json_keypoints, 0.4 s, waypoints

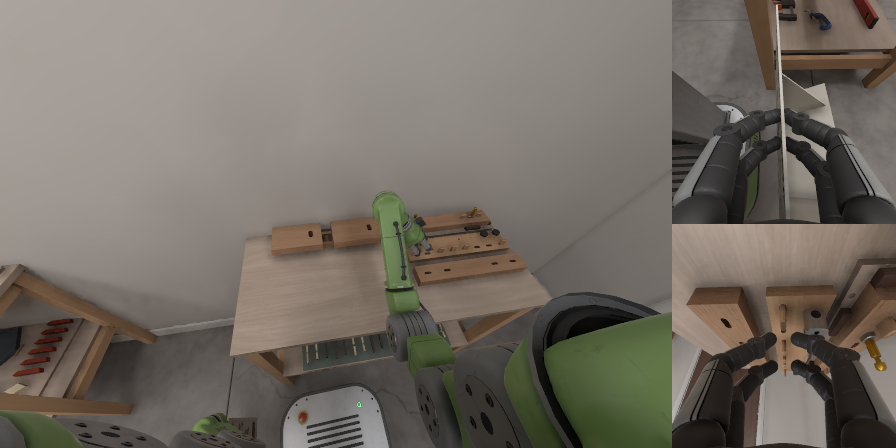R 498 -374 941, -1 -62 -79, 100 -2 0, 15, tips 19 -15 147, 18 16 147, -18 16 147, -18 -15 147. L -34 346 522, -70 3 -71, 6 100 -2, 0, tips 19 3 145, 18 -9 145, -18 -9 145, -18 4 145. Base. Camera 109 -13 1554, 65 -11 -75, -17 -98 0
{"right": {"points": [499.3, -300.5, 1035.9, 480.4, -374.1, 941.4, 515.2, -374.9, 941.4], "thumb": [18.7, -15.2, 146.9], "index": [18.4, 15.5, 146.7], "middle": [-18.4, 15.6, 146.5], "ring": [-18.4, -15.3, 146.7]}, "left": {"points": [50.6, 341.8, 607.0, -33.2, 355.6, 521.6, -34.5, 335.6, 521.9], "thumb": [19.0, 3.1, 145.3], "index": [18.4, -9.1, 144.9], "middle": [-18.4, -8.6, 145.0], "ring": [-18.4, 3.9, 144.9]}, "base": [0.0, 0.0, 0.000]}

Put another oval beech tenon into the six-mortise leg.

{"right": {"points": [500.3, -301.6, 1010.5, 479.8, -374.2, 915.6, 514.5, -375.3, 915.3], "thumb": [18.7, -16.1, 146.9], "index": [18.4, 15.4, 146.7]}, "left": {"points": [50.8, 341.4, 607.6, -33.0, 355.5, 522.2, -34.3, 335.5, 522.5], "thumb": [19.2, -21.9, 128.4], "index": [18.4, 28.8, 116.0], "middle": [-18.4, 29.2, 116.1], "ring": [-18.4, -25.2, 126.8]}, "base": [0.0, 0.1, 0.000]}
